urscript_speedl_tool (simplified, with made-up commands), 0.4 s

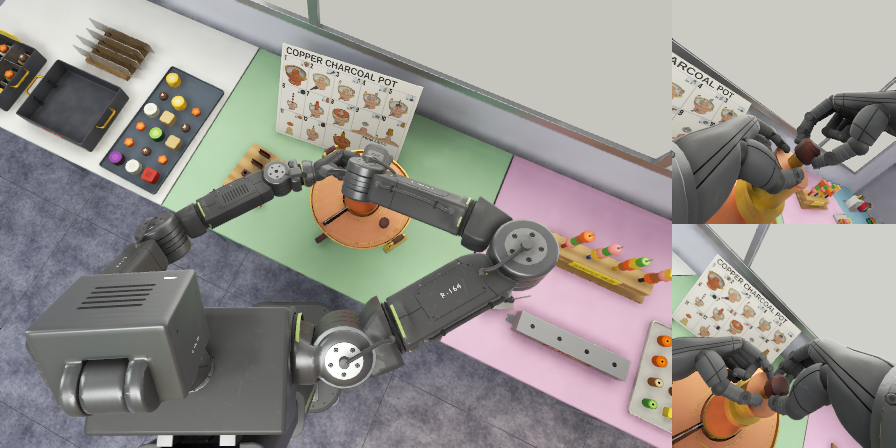R 72 862 365, 0 100 0, 38 0 92, 19, tips 12 22 104, 20 54 105, 5 53 104, -9 35 47, -18 35 43. L 60 895 370, 90 4 -43, -43 1 -90, 14, tips 18 -22 104, 16 -60 106, 5 -37 62, -8 -34 55, -17 -33 49. Base. Camera 1228, 0 96 26, 100 0 0

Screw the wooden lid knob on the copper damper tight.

right: speedl(in_tool([0.002, -0.001, -0.002, 0.00, 0.00, -0.27]), a=5)
right: rq_move(176)
right: set_thumb([-0.008, -0.033, 0.008])
right: set_index([0.003, 0.024, 0.004])
right: set_middle([-0.002, 0.016, 0.002])
right: set_ring([0.002, -0.002, 0.003])
right: set_little([-0.001, -0.003, 0.003])
left: speedl(in_tool([0.000, 0.000, 0.000, 0.00, 0.00, 0.00]), a=5)
left: rq_move(205)
left: set_thumb([0.000, 0.000, 0.000])
left: set_index([0.000, 0.000, 0.000])
left: set_middle([0.000, 0.000, 0.000])
left: set_ring([0.000, 0.000, 0.000])
left: set_little([0.000, 0.000, 0.000])
set_base([0.000, 0.000, 0.000])
